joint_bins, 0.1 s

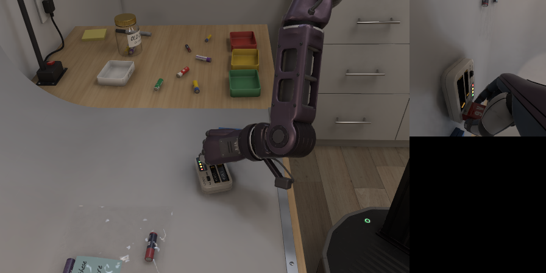R joints 63 19 -128 50 -137 79 -99, 502 -326 35, -37 -68 -64, 87 -49 1, 15, tips 12 20 104, 12 59 105, 5 38 53, -9 36 47, -18 35 43. Torso joints 784. Camera 893 115 547, -50 -60 -62, -75 66 -4

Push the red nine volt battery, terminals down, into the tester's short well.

130 129 128 131 128 130 128 118 129 121 128 129 136 128 128 129 130 129 126 130 129 126 130 128
